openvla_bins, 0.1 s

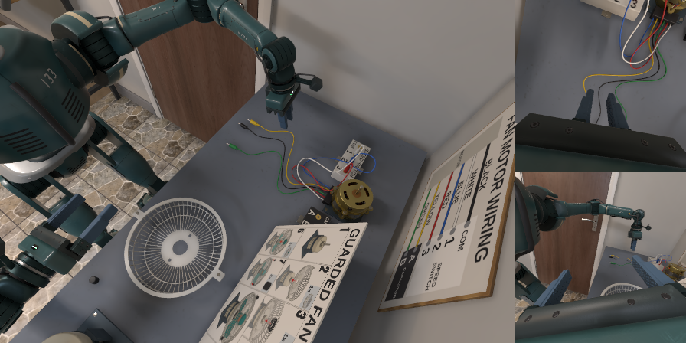R -326 68 529, 42 -73 54, 85 12 -51, 110. L 84 -148 770, 17 54 82, -47 78 -42, 25. Base. Camera 687, 4 -51 -86

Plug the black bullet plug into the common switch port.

128 128 128 128 128 128 255 116 124 132 136 115 140 57 128 128 128
